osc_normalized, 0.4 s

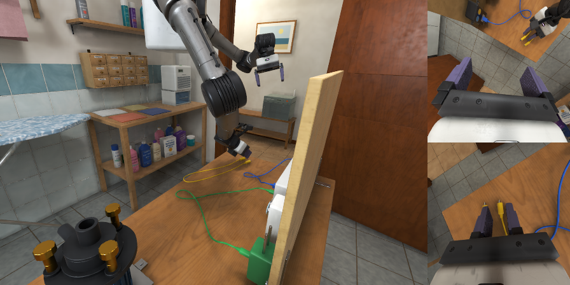R 333 -81 64, 59 47 -65, 62 -79 0, 28. L 422 -2 394, 19 -33 -92, -94 20 -27, 94. Base. Camera 232 -956 462, -6 93 -37, 100 7 3

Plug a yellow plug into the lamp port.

[0.062, 0.048, -0.197, 0.000, -0.014, -0.001, 0.40, 0.000, 0.000, 0.000, 0.000, 0.000, 0.000, -1.00, 0.000, 0.000, 0.000]
